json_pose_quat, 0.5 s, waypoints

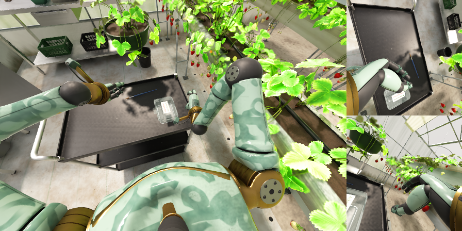R 435 -181 1016, 61 1 -79, 72 -43 55, 48, tips 13 9 105, 18 70 105, 4 70 105. L 488 95 1139, 69 -65 -32, -10 -52 85, 7, tips 13 -29 105, 18 -48 105, 4 -49 105. Camera 121 -17 1482, 47 -13 -87, -27 -96 0
{"right": {"position": [0.435, -0.181, 1.016], "rotation": [0.169, 0.800, 0.507, 0.273], "gripper": 0.048, "thumb": [0.013, 0.009, 0.105], "index": [0.018, 0.070, 0.105], "middle": [0.004, 0.070, 0.105]}, "left": {"position": [0.488, 0.095, 1.139], "rotation": [0.468, 0.801, 0.140, 0.347], "gripper": 0.007, "thumb": [0.013, -0.029, 0.105], "index": [0.018, -0.048, 0.105], "middle": [0.004, -0.049, 0.105]}}

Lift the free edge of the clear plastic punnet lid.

{"right": {"position": [0.431, -0.172, 0.989], "rotation": [0.163, 0.733, 0.619, 0.229]}, "left": {"position": [0.479, 0.079, 1.035], "rotation": [0.510, 0.763, 0.290, 0.269], "gripper": 0.006, "thumb": [0.013, -0.029, 0.104]}}
